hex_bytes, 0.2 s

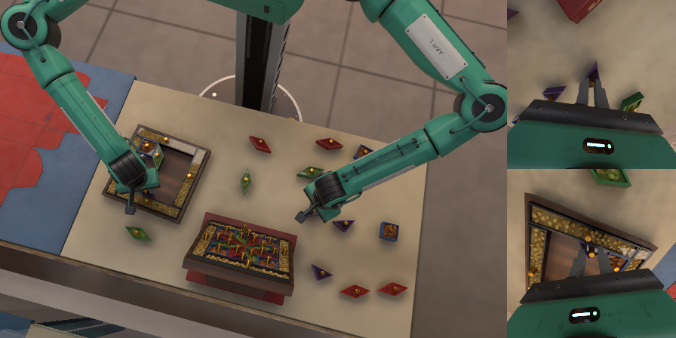R -267 1091 311, 0 100 1, -98 0 -20, 24. L 244 1094 261, 1 100 -1, -50 1 87, 11. Base. Camera 1139, 5 94 33, 100 -5 0

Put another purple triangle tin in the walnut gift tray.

8068007BE80680780EC8C8027FF7AC800800800FF9800800800
